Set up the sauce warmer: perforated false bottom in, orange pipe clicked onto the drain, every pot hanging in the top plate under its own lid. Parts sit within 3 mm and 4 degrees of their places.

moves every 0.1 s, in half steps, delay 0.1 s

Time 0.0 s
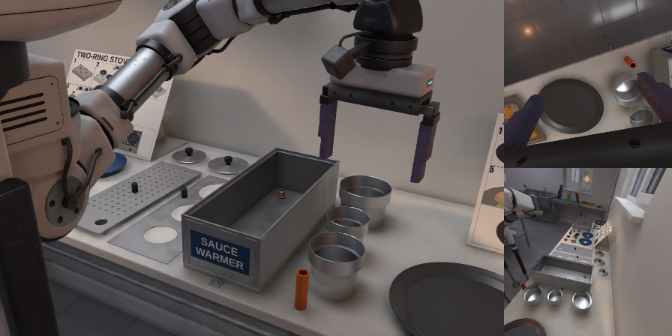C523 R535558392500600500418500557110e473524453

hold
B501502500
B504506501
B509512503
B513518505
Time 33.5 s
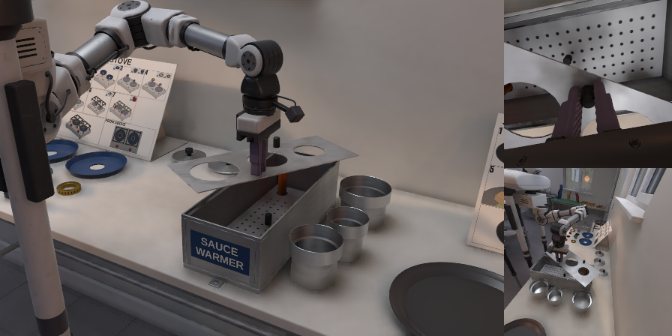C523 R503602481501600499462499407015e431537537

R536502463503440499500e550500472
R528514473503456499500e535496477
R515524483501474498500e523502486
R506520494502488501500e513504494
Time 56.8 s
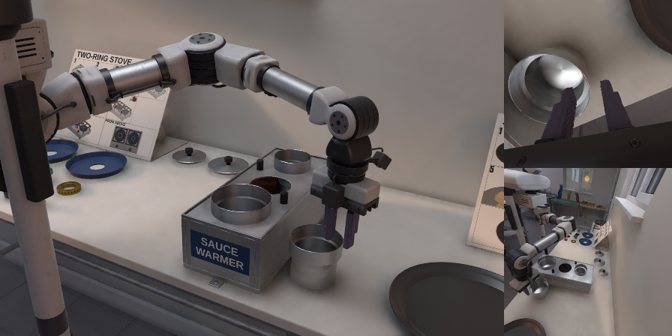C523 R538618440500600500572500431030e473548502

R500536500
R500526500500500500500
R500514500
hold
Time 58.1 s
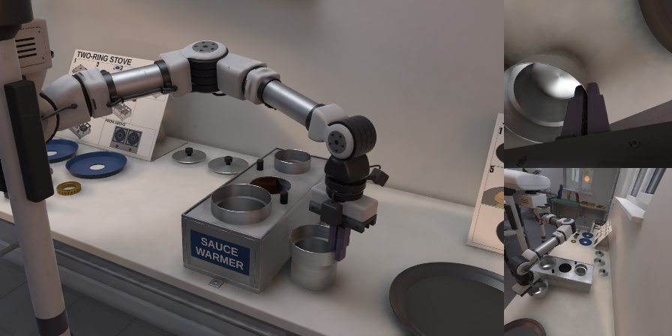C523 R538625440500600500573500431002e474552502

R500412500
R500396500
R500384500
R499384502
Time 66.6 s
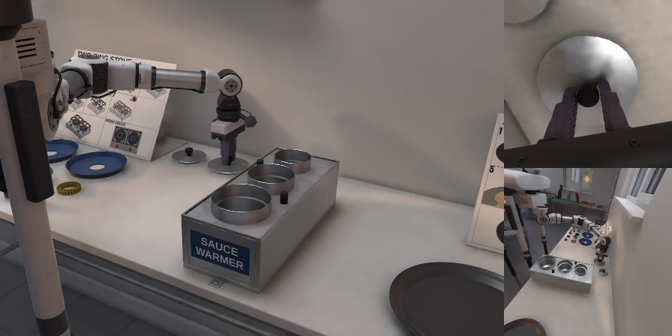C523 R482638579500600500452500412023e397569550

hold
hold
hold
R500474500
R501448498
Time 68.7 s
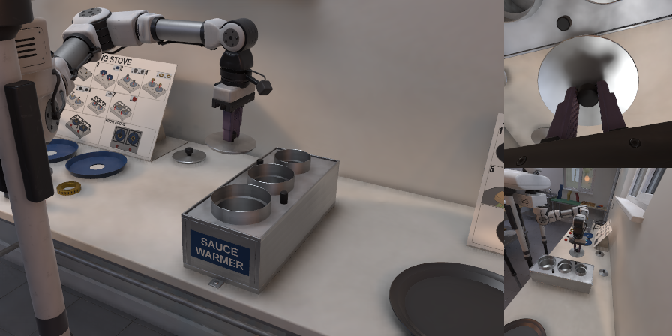C523 R487596513493600504452500412022e405542546

R506498389501500503500
R508500390502500504500
R509500389502500504500
R508500390501500503500e581488467
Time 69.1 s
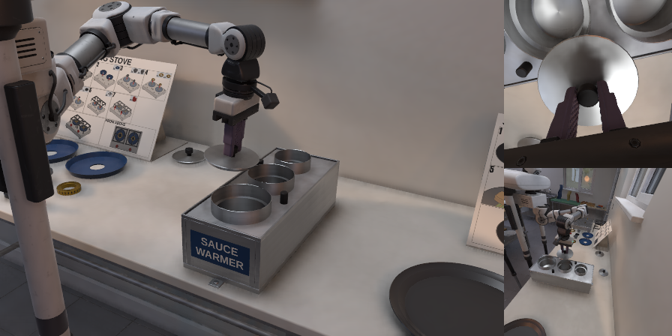C523 R488596491491599506452501412022e419538542

R507500392501500503500e580492464
R507500399501500503500
R505500419
R504498444
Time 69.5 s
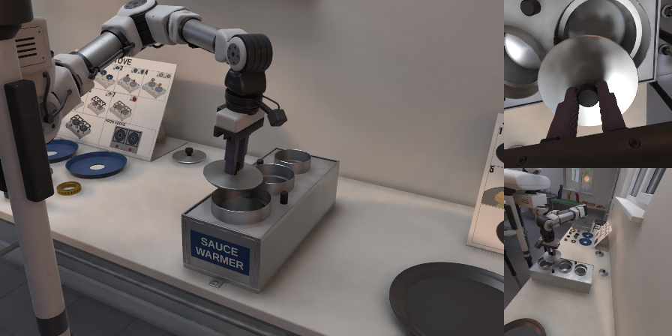C523 R490596469489599507452501412022e435535535

R500498472500500500500
R501500491
hold
R500500500
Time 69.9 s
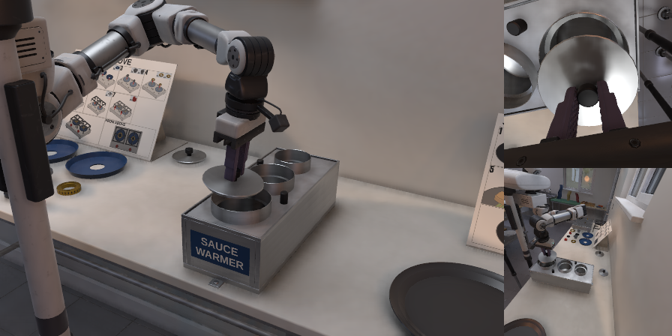C523 R490596464488599507452501412022e441534531

R501500498
R511510493
R522520487
R518524490
R509520494
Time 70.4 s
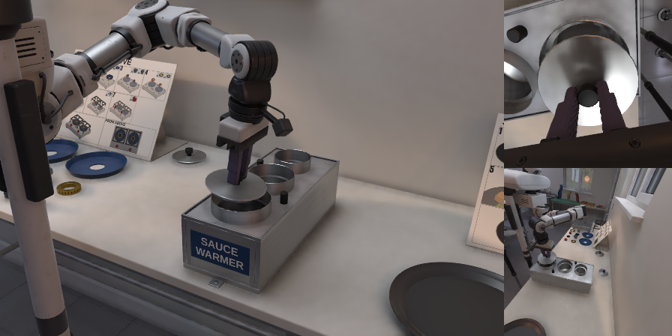C523 R492598462488599507452501412022e443535530

R504512498
R507504497
R508502498499500497500
R507504497499500495500
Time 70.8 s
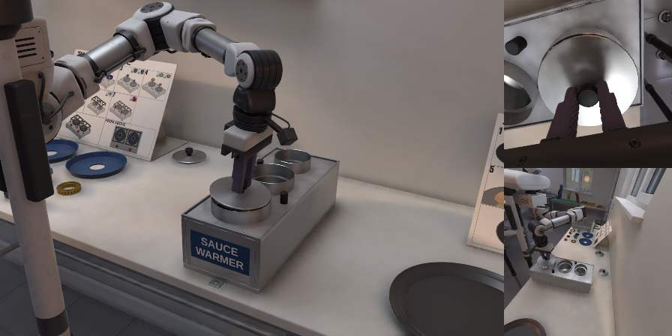C523 R493601461488599507452501412022e445537529

R501506498495500490500
R498508499492500486500
R497508501492500486500
R497506501493500489500
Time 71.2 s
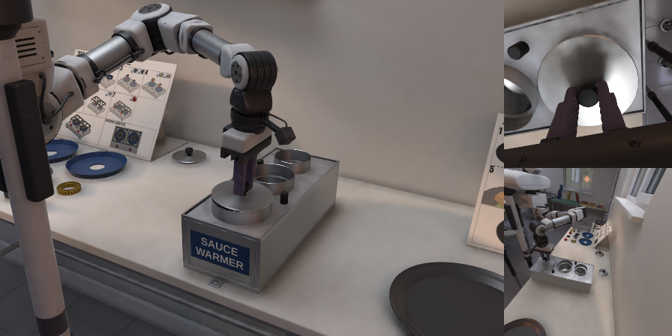C523 R494603461495600504452501412022e443538531

R498504503
R498502503
hold
R499500502
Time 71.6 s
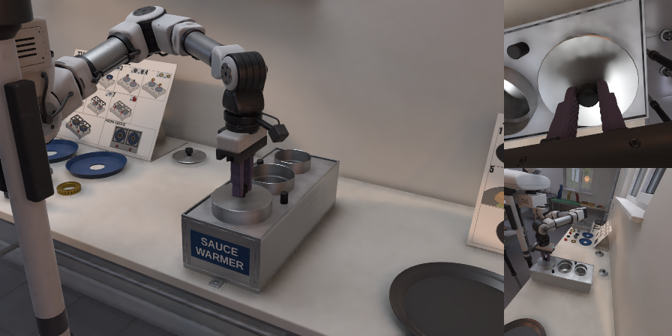C523 R494604461500600500452500412022e440539534

hold
hold
hold
R500502500500500500518
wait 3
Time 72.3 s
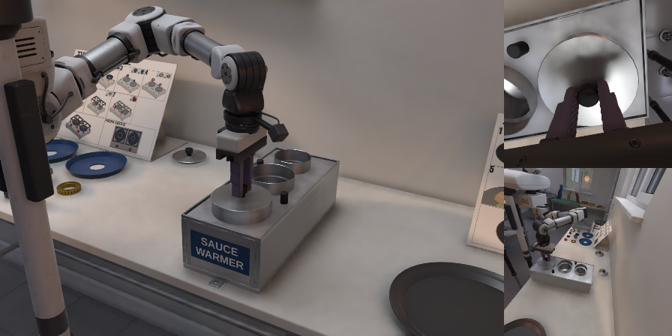C523 R494604462500600500452500412031e439539534

hold
hold
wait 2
R499474506
R494452517
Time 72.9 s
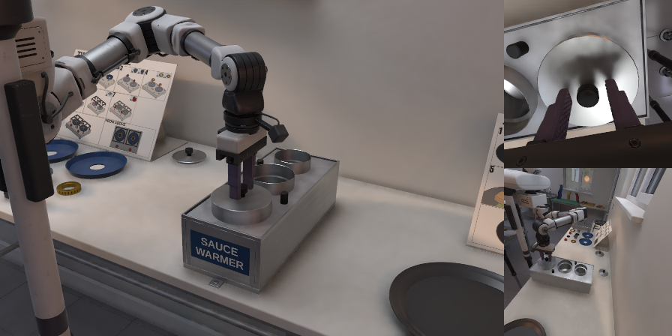C523 R494604462500600500452500412040e439539534

R485450547
R476466579500500500503
R468488600
R466504606
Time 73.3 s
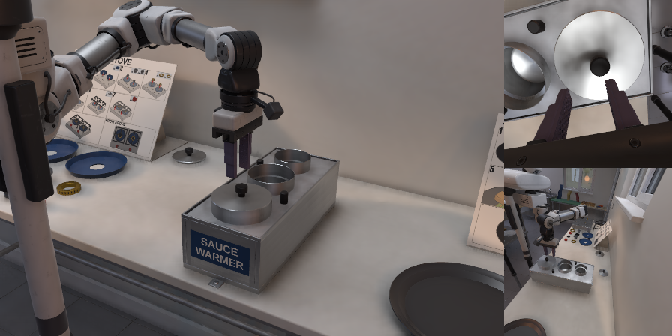C523 R491595471501600500452501412040e430537538

R466518606
R466522606502500501504
R466526606
R466526606
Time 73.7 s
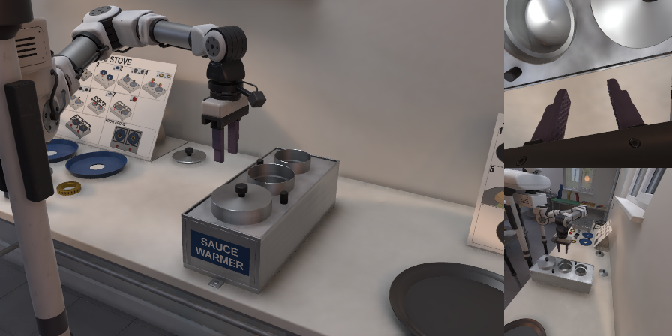C523 R484598492500600500452500412044e410542545

R466526606
R466526606500500500500e422538509
R466526606e427536505
R466526606499500502503
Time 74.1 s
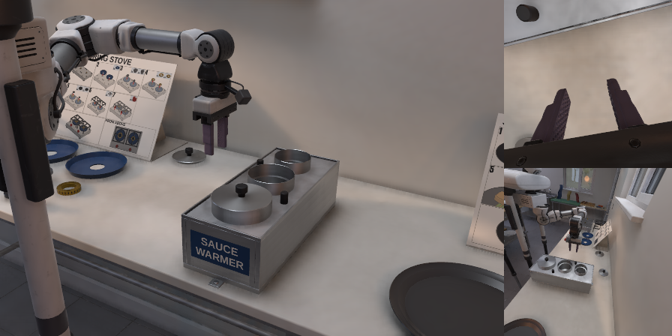C523 R477603514500600500452501412044e393548548

R466524606
R466526606
R466526606
R467526604
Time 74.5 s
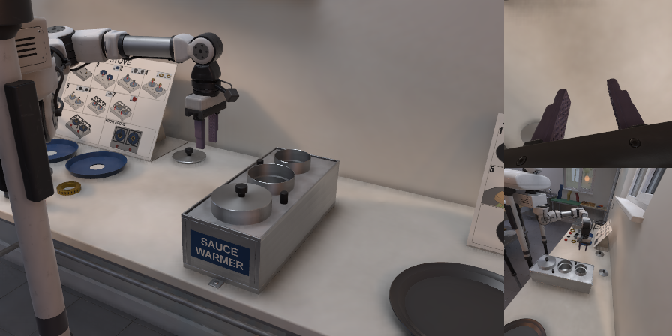C523 R470608536500600500452499412045e380554548

R467526604
R466524606
R466524606
R466526606
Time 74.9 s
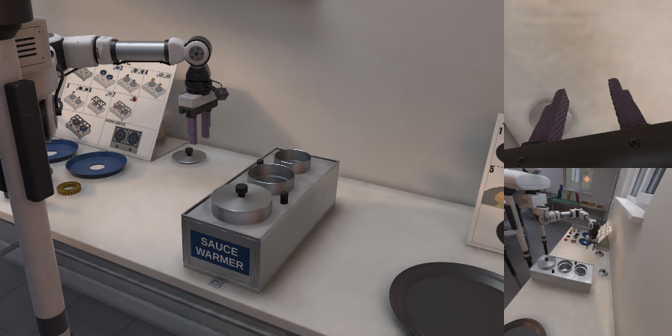C523 R463614558500600500452500412047e373557547

R466526606
R467526604502500501503
R469526601
R473528591
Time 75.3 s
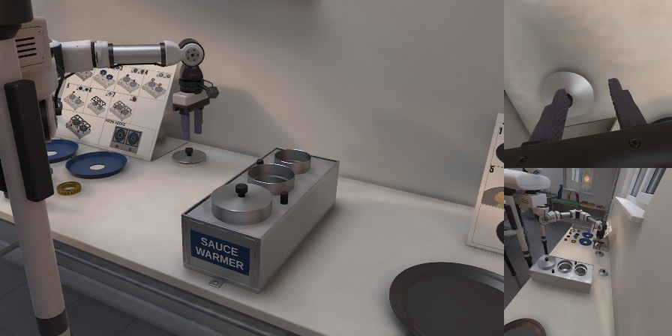C523 R456619580500600500452499412047e372560547

R481534563
R489538533
R497526512
hold
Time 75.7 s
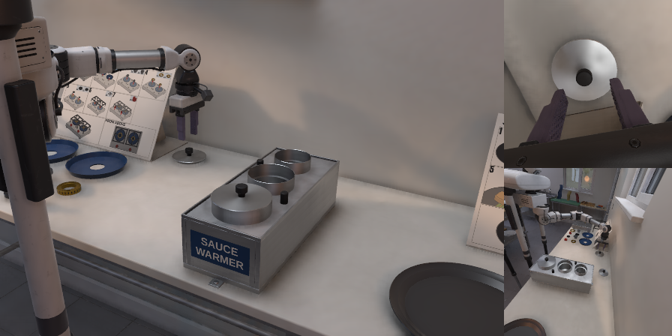C523 R452626594499600500452499412050e374564547

hold
hold
hold
R502516501
R503534502498500499500
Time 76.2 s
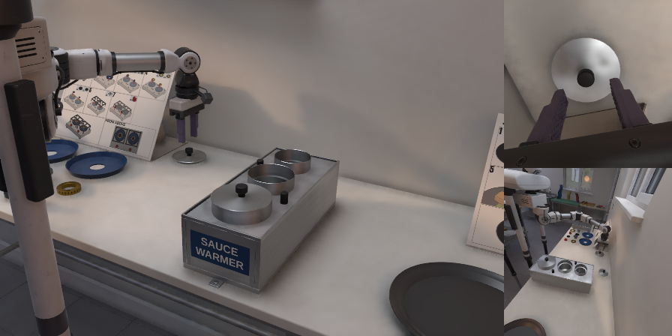C523 R452627594499600500452500412050e374565547

R503544502
R502542501500500500483
R500534500
R500526500
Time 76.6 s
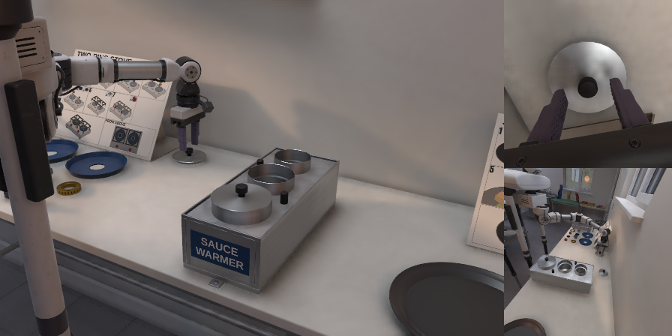C523 R452635595500600500452499412050e375569548

R502516501
R500506500
hold
R500498500500500500466
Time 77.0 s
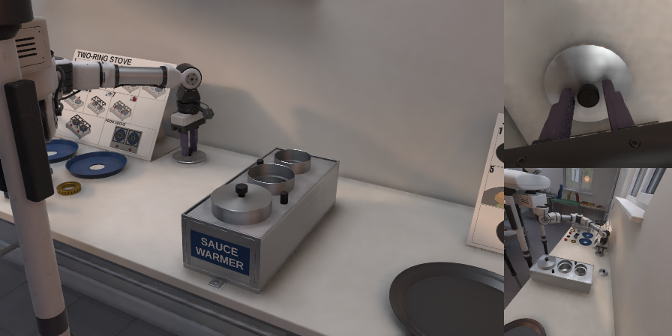C523 R452638595500600500452500412033e375570548

R500500500
hold
hold
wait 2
R500474500
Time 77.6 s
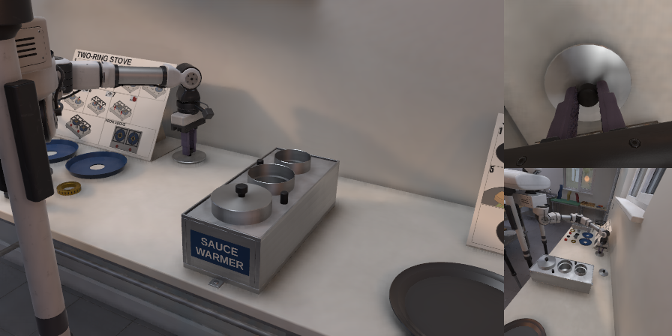C523 R452638595500600500452500412022e375570548

R500444500
R500410500
R500394500e497456498
R502384501
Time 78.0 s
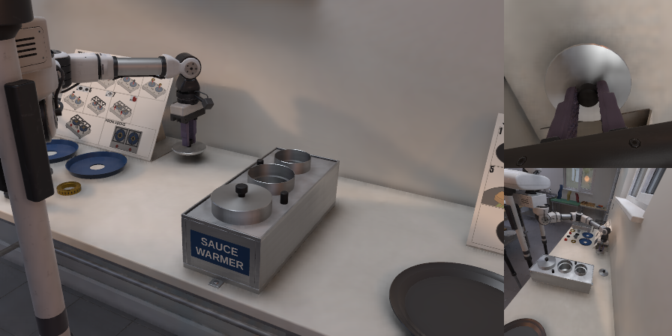C523 R452628595500600500452500412022e375565548

R500384500
R501382498
R502384497500502500500
R511394481501508498500
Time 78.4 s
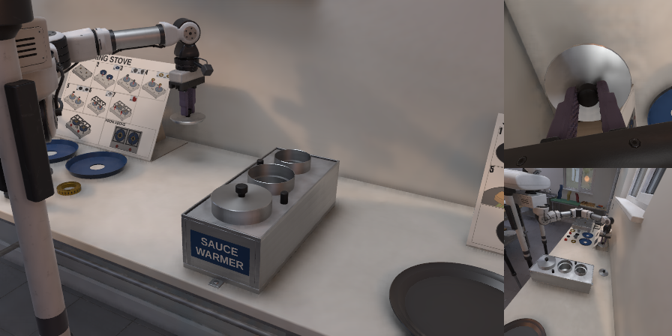C523 R452604595500600500452500412022e375554547

R523410462501516498500
R536448437503528499500
R545484417503536499500
R550506409503540499500
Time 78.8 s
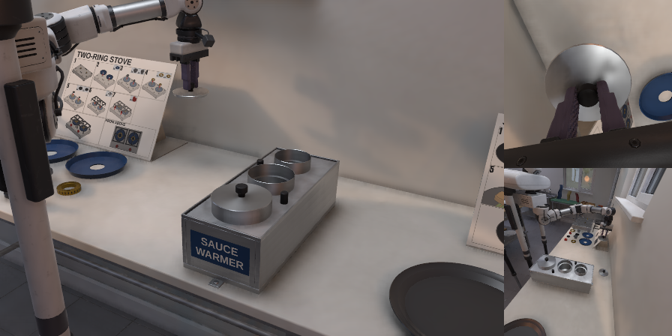C523 R456586587501600501442501418022e377545546

R552510410503540499500
R552512410503540499500
R553510408503540499500
R551510407503540499500
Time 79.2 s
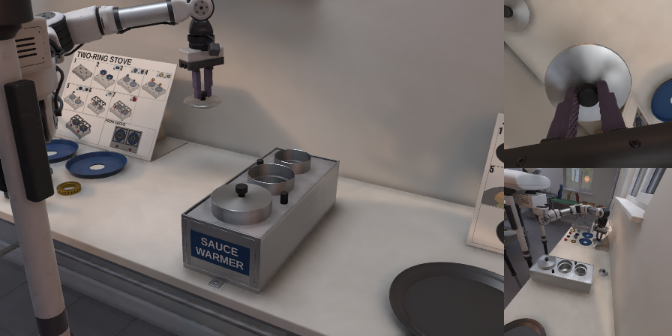C523 R467588569501600504422504438022e379545546

R550510409503540499500
R550510409502540501500
R553508408503540502500
R553508408504540500500
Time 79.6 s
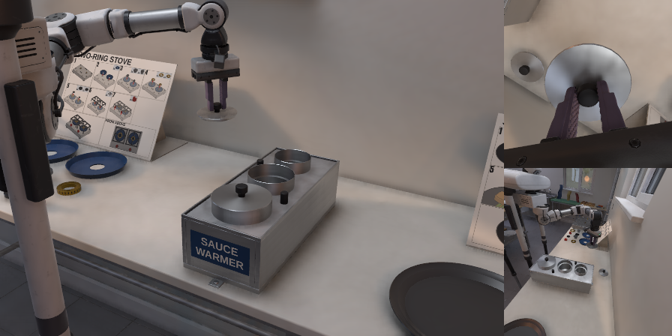C523 R477590550503600505407505463022e386545547

R550510409504540500500
R550510409504540500500
R552510410503540502500
R552510410503540502500
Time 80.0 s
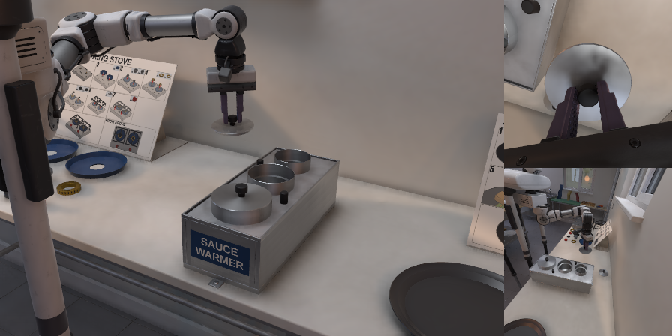C523 R488592531504600508401505491022e398545547

R550510409503540502500
R550510409504540500500
R550508409506538501500
R551508412506538501500e584504476
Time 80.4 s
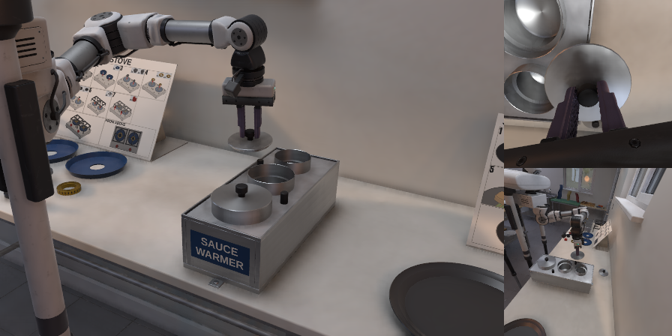C523 R499594512505599510402503520022e414544545

R548508417505536503500
R539508432503530502500
R526504453502522501500
R513502475
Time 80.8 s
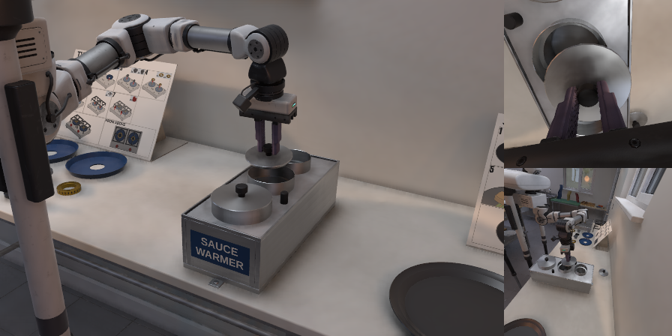C523 R508596495506599513410500544022e431544540

hold
hold
hold
R498508496502500501500
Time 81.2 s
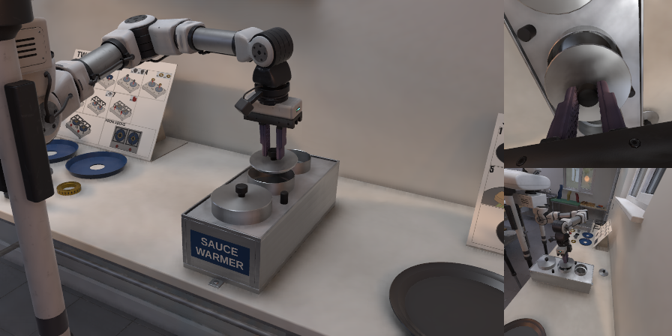C523 R510597492506599512412500548022e433544539

R495518492
R495522492502500501500
R499520495
R497512493
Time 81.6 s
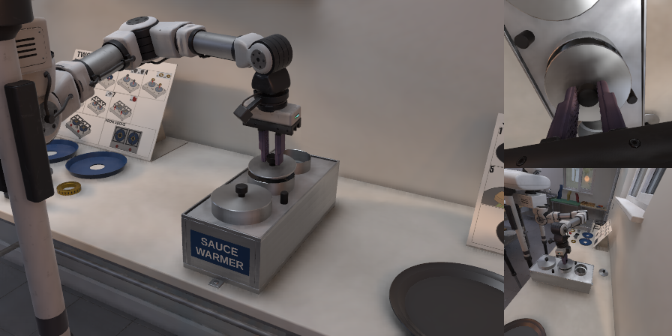C523 R509600491506599513412499548022e434545539

R495506492
R497502493497500501500
R498502496493500503500
R498506499489500507500
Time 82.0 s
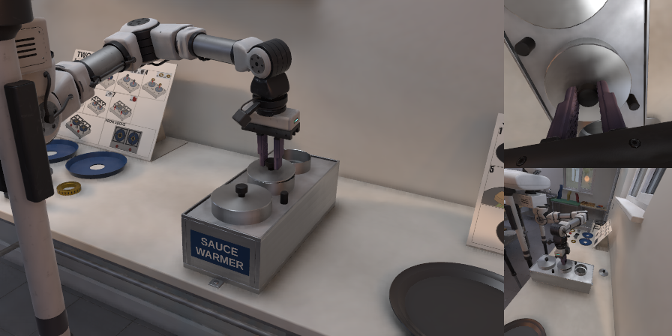C523 R509602489505599512412499548022e434546539

R500508500486500508500
R502508501486500508500
R502504501490500505500
R501504503493500503500
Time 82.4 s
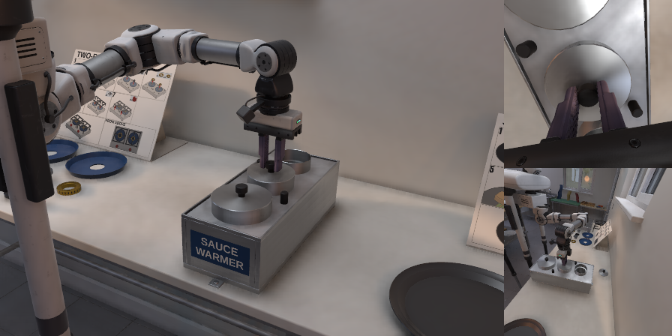C523 R509603490500600503412499548022e434550540

R502502504
hold
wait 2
R500502500502500501518
hold
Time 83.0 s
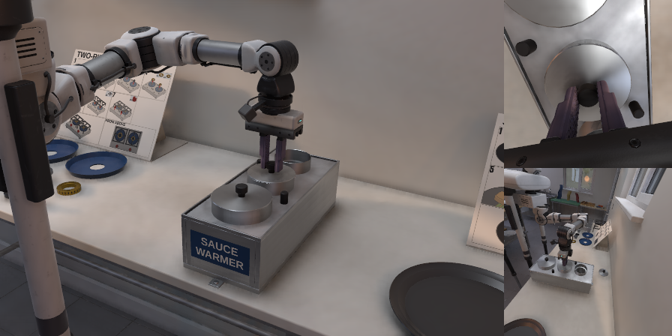C523 R509603490499600501412499548022e434551540

hold
hold
hold
hold
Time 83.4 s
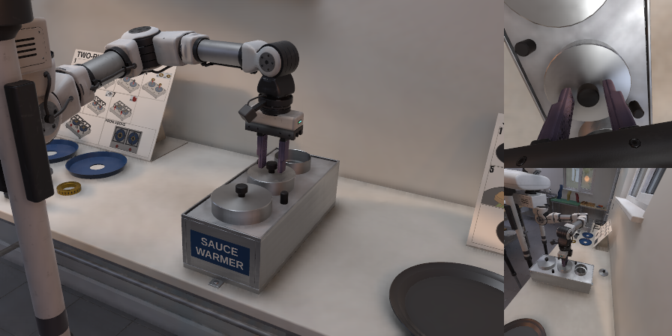C523 R509604490499600501412498548040e434551540

hold
hold
R501474503
R502452513500500500503
R504450544
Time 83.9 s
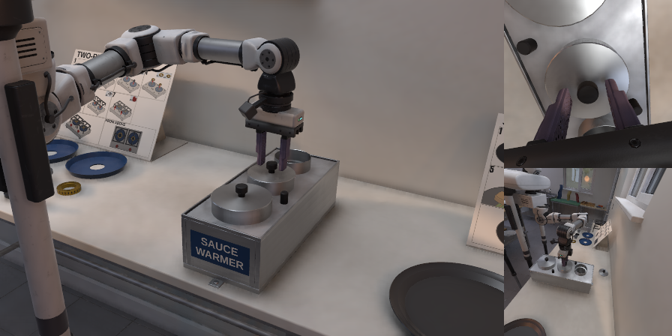C523 R509600491499600501412498548040e434550540

R506466579498500499505
R508488603
R508504607
R508514607
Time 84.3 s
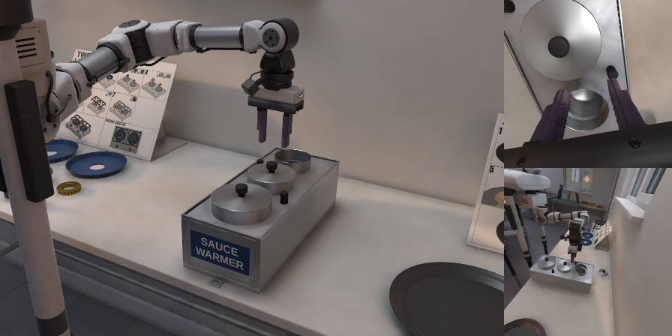C523 R511595507500600501412499548045e429548542

R508518610500500500503
R508520610
R508520610
R509522608
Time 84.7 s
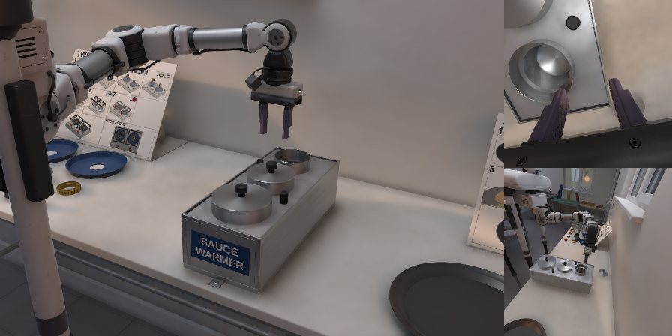C523 R512598529499600500412500548048e424551544

R508528607
R508536603
R509544601
R510556592
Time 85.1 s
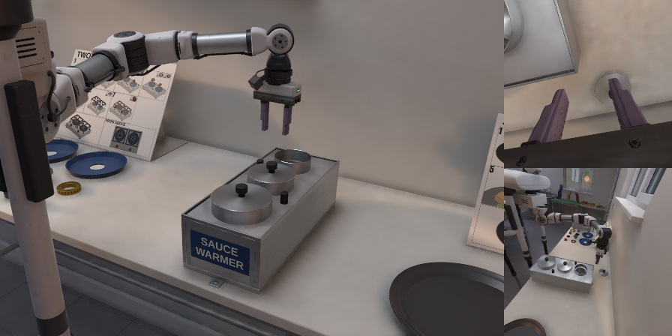C523 R514605551499600500412499548048e424554545

R508568584501500498500
R507576574
R506574567
R507564546
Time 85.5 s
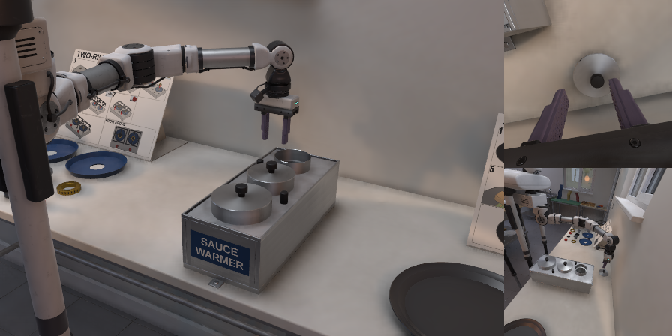C523 R515619569500600500412500548048e427561544

R505548526
R504526509
R502510501
hold
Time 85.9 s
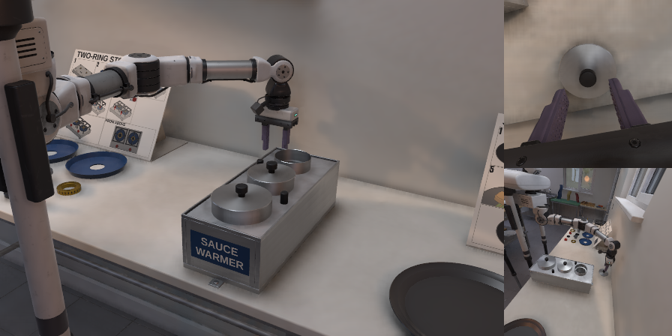C523 R516627574500600500412500548048e430566543

hold
R500516500
R500532500
R498542499
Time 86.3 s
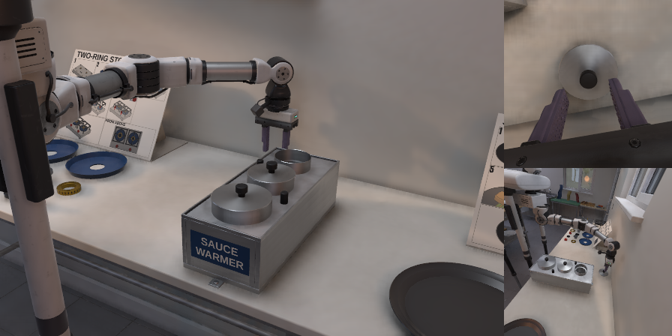C523 R516629574500600500412500548048e430567543

R500540500500500500485
R500534500
R500526500
R500514500
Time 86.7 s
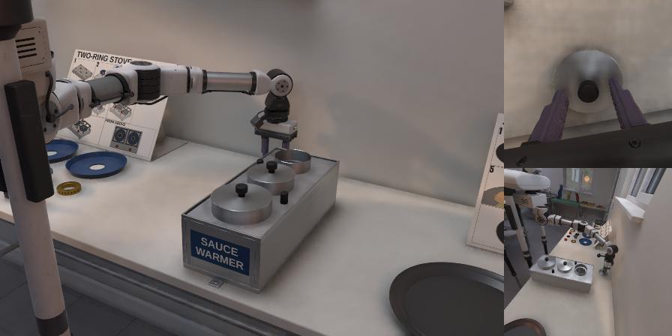C523 R516637574500600500412500548047e430571543

hold
hold
R500500500500500500467
hold
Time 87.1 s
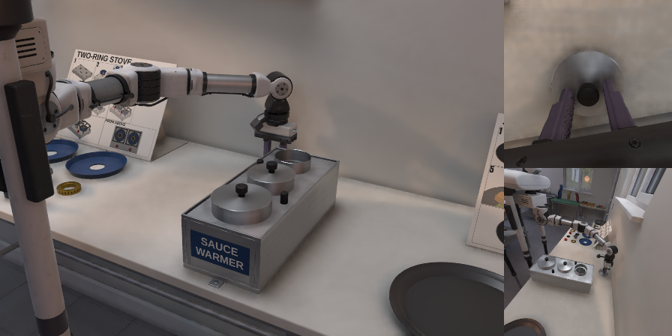C523 R516638574500600500412500548026e430572543

hold
hold
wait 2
R500476500
R501450498
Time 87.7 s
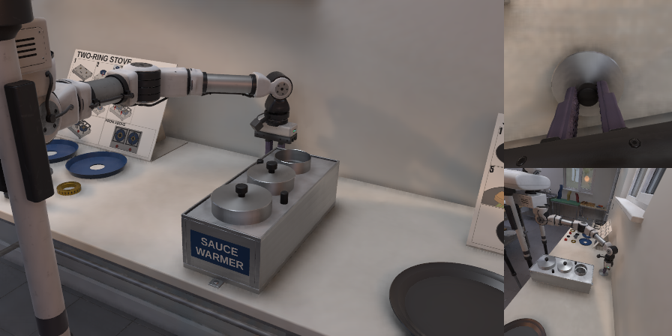C523 R516638574500600500412500548022e430572543

R500420496
R500406488
R502398478
R506400464501500498500
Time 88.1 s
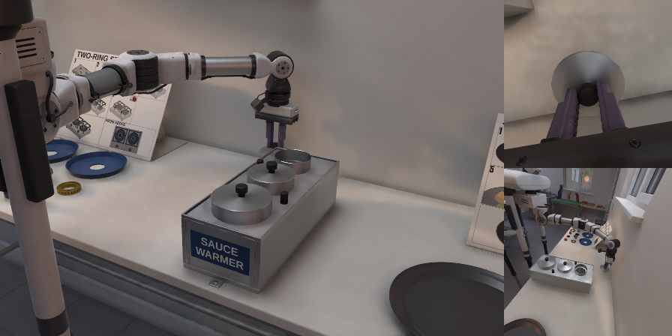C523 R516621572500600500412500548022e429565543

R506406452503500499500
R507414441504500498500
R511434425504500498500e494470499
R514454408504500498500e497480498
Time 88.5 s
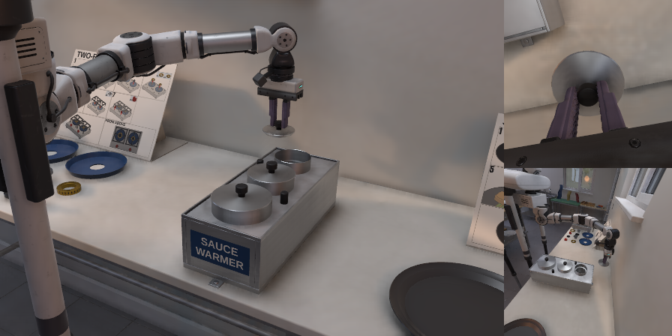C523 R517603562502600503412500548022e428554543

R513470398505500499500
R513476398507500497500
R514484396505500496500
R514492396505500496500
